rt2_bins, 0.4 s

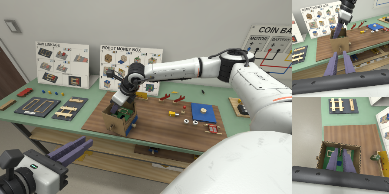R 575 -213 107, 44 24 -87, 46 -89 -1, 17. L 447 -41 160, 43 -78 -46, -88 -48 0, 20. Base. Head -39 40. Camera 136 -53 558, 60 -48 -64, -63 -78 0

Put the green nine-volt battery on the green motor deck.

0 128 118 159 127 132 117 221 128 128 128 128 128 128 215 128 128 128 128 128
